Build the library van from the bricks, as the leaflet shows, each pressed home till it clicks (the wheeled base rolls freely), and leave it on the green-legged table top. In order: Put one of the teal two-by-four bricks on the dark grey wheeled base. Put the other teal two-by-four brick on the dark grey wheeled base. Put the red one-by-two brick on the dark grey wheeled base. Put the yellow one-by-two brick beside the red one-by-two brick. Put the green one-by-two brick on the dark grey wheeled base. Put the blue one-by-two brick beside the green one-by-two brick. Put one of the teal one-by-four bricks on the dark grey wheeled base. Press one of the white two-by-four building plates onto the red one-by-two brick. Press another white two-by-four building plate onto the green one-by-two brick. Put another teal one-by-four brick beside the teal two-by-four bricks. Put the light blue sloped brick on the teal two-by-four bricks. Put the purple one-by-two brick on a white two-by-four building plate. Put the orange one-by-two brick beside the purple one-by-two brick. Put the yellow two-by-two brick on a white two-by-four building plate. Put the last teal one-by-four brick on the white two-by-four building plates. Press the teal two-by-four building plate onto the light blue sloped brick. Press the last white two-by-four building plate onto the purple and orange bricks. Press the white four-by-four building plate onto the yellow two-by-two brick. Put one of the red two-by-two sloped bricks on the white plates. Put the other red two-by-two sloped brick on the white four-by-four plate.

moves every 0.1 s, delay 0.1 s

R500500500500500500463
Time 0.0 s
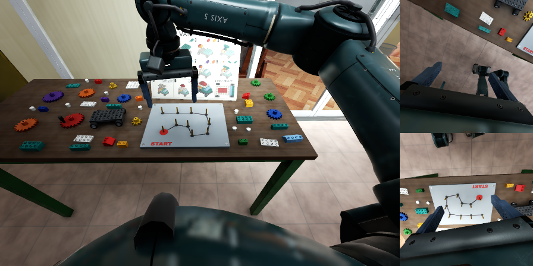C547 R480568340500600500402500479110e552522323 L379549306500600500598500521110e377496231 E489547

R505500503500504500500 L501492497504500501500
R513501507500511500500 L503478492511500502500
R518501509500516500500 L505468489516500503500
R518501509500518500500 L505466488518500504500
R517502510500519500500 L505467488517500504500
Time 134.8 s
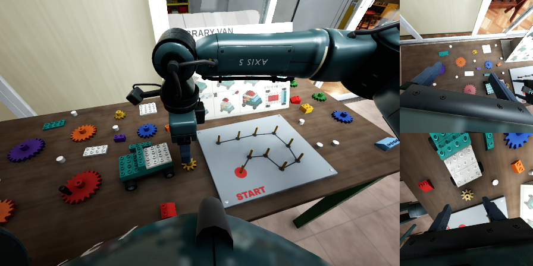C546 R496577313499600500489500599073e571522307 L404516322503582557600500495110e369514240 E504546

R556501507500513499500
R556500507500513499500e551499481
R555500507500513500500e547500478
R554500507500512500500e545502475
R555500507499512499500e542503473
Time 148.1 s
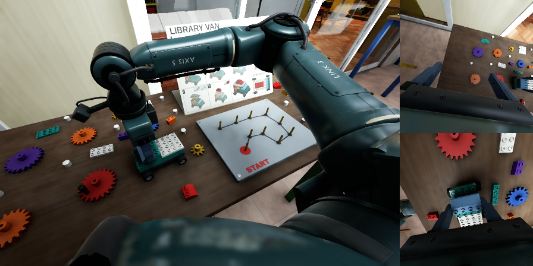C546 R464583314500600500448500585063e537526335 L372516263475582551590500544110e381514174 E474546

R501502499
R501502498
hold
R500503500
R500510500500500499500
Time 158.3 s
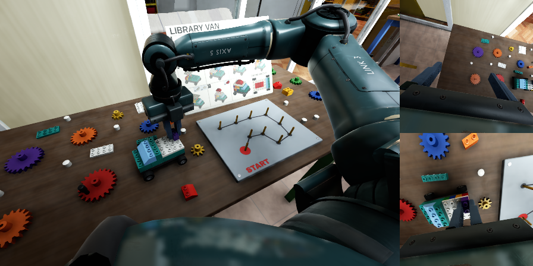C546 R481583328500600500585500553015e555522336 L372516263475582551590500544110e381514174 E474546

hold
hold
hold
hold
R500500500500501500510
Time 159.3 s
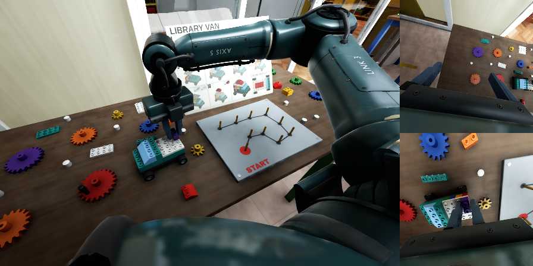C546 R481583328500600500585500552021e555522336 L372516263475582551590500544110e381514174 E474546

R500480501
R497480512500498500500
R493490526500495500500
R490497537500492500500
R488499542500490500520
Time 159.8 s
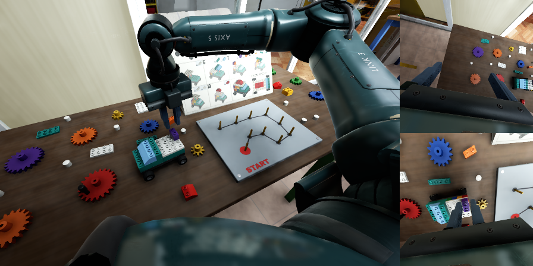C546 R479576336500600500582500557021e553521335 L372516263475582551590500544110e381514174 E474546

R488502543500490500500
R489506543500490500500
R491514536500491500500
R493522526501492501500
R496523515501495501500e493508501
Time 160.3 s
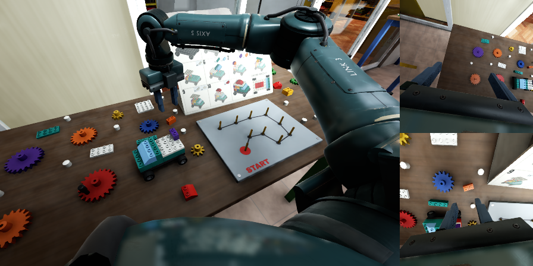C546 R473580357500600499571500570041e544526336 L372516263475582551590500544110e381514174 E474546

R498519507501497500500
R499512503
R500507501500499500500
R500503500
hold
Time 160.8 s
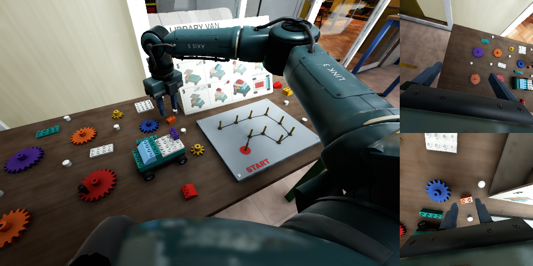C546 R472587360500600500568500574041e543527336 L372516263475582551590500544110e381514174 E474546

hold
hold
hold
R500510500
R500520500500501500500
R500522500
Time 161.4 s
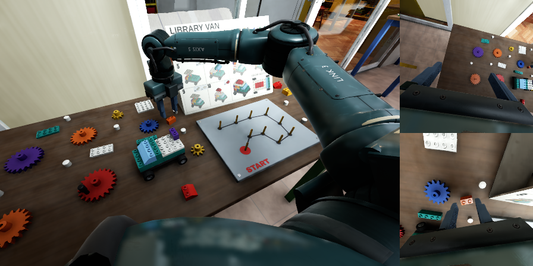C546 R472592360500600500568500573041e543529337 L372516263475582551590500544110e381514174 E474546

R500517500
R500511500
R500507500
hold
hold
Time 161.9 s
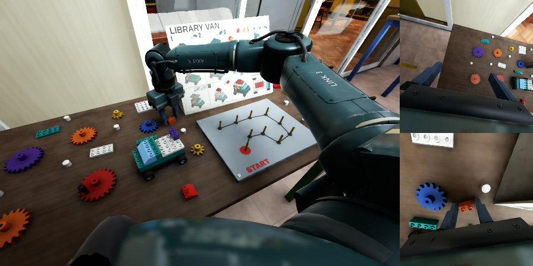C546 R472597360500600500568500573041e543532337 L372516263475582551590500544110e381514174 E474546

R500500500500500500479
hold
hold
hold
hold
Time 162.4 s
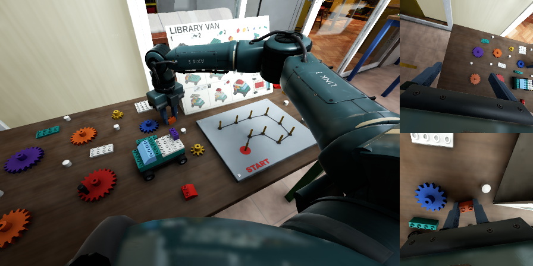C546 R472597360500600500568500573031e543532337 L372516263475582551590500544110e381514174 E474546

hold
R500490500
R500480499500499500500
R500477497500493500500
R501479494500487500500
R501479492500484500500
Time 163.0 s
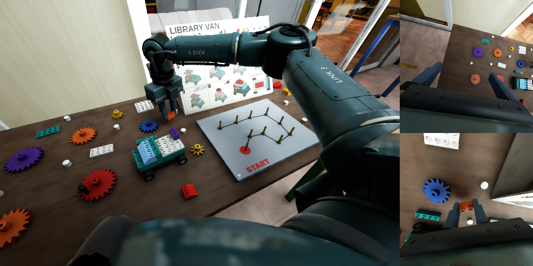C546 R472588358500600500561500580031e544528337 L372516263475582551590500544110e381514174 E474546

R501480491500482500500
R501481490500482500500
R502483489500482500500
R502483487500482500500
R502484486500482500500
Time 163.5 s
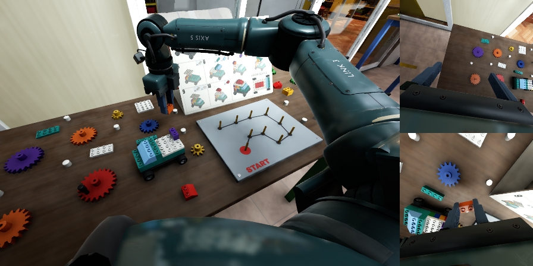C546 R473578353500600500531500595031e546524336 L372516263475582551590500544110e381514174 E474546

R502486485500482499500
R502489483500482500500
R502491481499482500500
R503494480499482500500
R502497480500482500500
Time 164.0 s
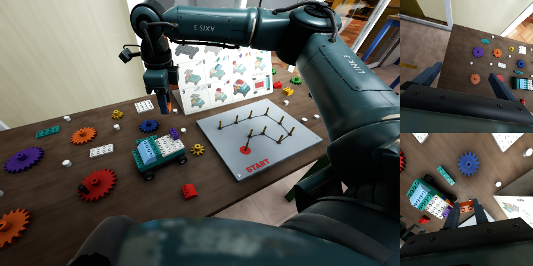C546 R474573343500600500496500600031e549522336 L372516263475582551590500544110e381514174 E474546

R502498480500482500500
R502499479500482500500
R503500479500482500500e503496499
R503501479500482499500
R502501480500483499500
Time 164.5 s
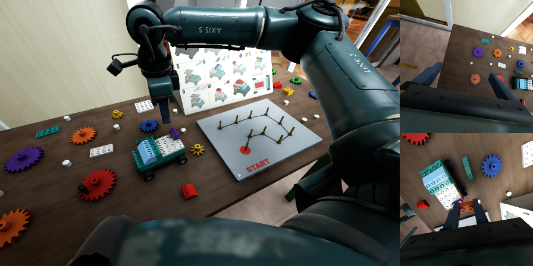C546 R476572332500600500463500593031e551520335 L372516263475582551590500544110e381514174 E474546

R502503481500485500500
R502505484499489500500
R501505490499495500500
R500504497
R500502500500500500500
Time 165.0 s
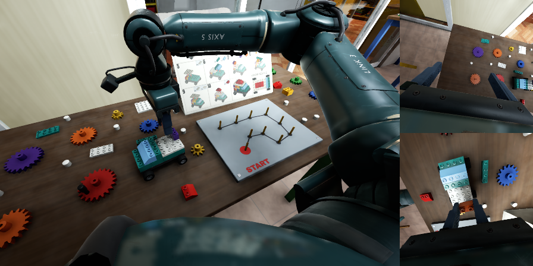C546 R476574325500600500448500585031e551521336 L372516263475582551590500544110e381514174 E474546

hold
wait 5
R500506501
R499512502
R499513501
R499511500
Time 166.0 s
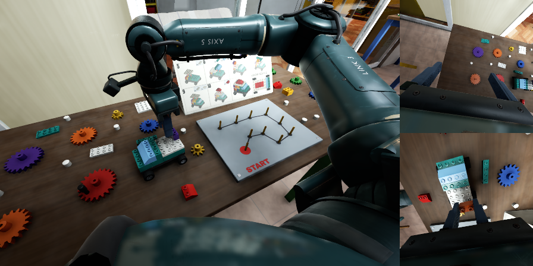C546 R476577326500600500448500585031e551523336 L372516263475582551590500544110e381514174 E474546

R501509500500500501500
R501507501
R501506501
R500504500
R501502499
